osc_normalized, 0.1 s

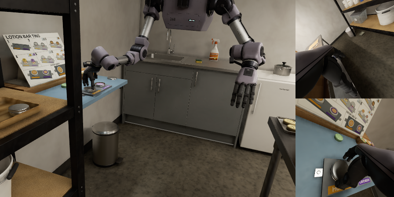R 486 -384 43, 0 0 -100, -37 -93 0, 71, tips 15 3 124, 24 89 125, 5 89 125, -11 40 66, -27 37 59. L 473 425 138, 0 0 -100, -100 0 0, 96, tips 15 12 123, 26 -105 124, 5 -106 125, -16 -106 122, -40 -102 103. Base. Camera 1428 492 424, -84 -43 -33, -48 88 7

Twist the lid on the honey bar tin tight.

[0.000, 0.003, -0.005, 0.000, 0.001, 0.298, -0.24, 0.002, -0.014, 0.000, 0.005, 0.016, 0.000, 0.000, 0.016, 0.000, 0.000, 0.000, 0.000, 0.000, 0.000, 0.000, 0.000, 0.000, 0.000, 0.000, 0.000, 0.000, -1.00, 0.000, 0.000, 0.000, 0.000, 0.000, 0.000, 0.000, 0.000, 0.000, 0.000, 0.000, 0.000, 0.000, 0.000, 0.000, 0.000, 0.000, 0.000]
